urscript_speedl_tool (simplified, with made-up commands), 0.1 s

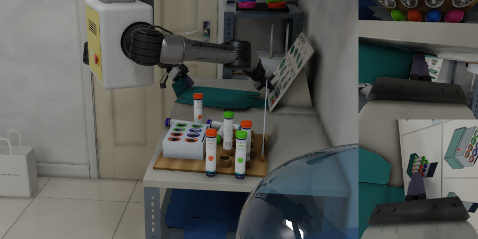R 400 607 2128, 60 65 47, 73 -69 2, 0. L 48 636 2269, 72 62 -32, 41 0 91, 0. Base. Camera 1528, 0 34 94, 100 0 0

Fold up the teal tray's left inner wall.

right: speedl(in_tool([0.000, 0.000, 0.000, 0.00, 0.00, 0.00]), a=5)
right: rq_move(241)
left: speedl(in_tool([0.002, -0.012, -0.002, 0.00, 0.00, 0.00]), a=5)
left: rq_move(255)
set_base([0.000, 0.000, 0.00])
